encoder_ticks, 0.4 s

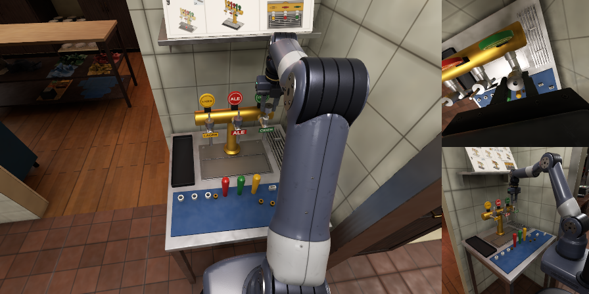R joints 12 39 56 0 81 -5, 602 -111 307, 7 -1 -100, -12 -99 0, 32. Torso joints 511. Base. Head -8 47. Camera 20 143 756, 67 -9 -74, -13 -99 0
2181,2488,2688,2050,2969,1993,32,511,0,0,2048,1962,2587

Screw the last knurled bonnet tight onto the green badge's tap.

2181,2517,2691,2048,2965,1993,22,511,0,0,2048,1962,2587
